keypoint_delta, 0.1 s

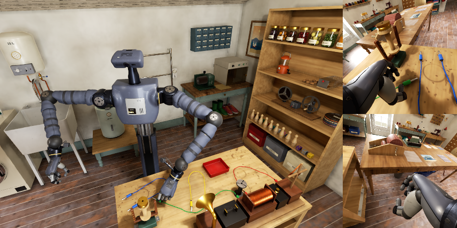R -645 797 668, 35 93 -9, -24 0 -97, 14, tips 17 26 106, 18 67 108, 6 44 74, -10 40 66, -21 39 60. L -92 893 621, -33 93 15, 41 0 91, 14, tips 17 -26 106, 17 -68 108, 7 -44 74, -10 -40 66, -21 -40 59. Base. Camera 1798, -2 50 86, 100 4 0

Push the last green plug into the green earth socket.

R500500500501499505499499496i500501499m500500500r500500501l500500500 L503517492499500495502500503t500500500i500500500m500500500r500500500l500500499 B500500500
